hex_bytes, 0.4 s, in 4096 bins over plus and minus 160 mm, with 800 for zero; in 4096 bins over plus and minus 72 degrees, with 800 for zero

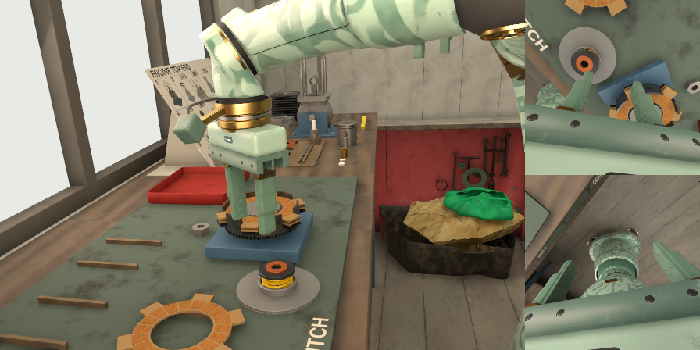R 365 58 1001, 0 100 0, 72 0 69, 110. L -30 222 533, 0 100 0, -57 0 82, 54. Base. Camera 1081, -2 30 95, 100 7 0

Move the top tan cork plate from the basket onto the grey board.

80080080080080080000080EBE28028048089A2A03800800800
